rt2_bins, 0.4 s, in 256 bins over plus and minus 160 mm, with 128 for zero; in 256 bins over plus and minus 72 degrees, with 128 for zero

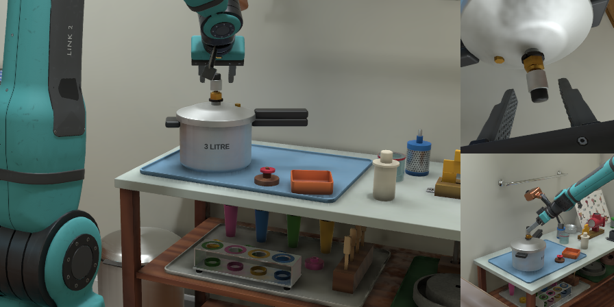R 748 -106 212, 70 17 -69, -24 97 0, 52. Camera -851 -454 488, 95 19 -27, 20 -98 1

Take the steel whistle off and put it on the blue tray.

0 136 130 120 128 127 129 134
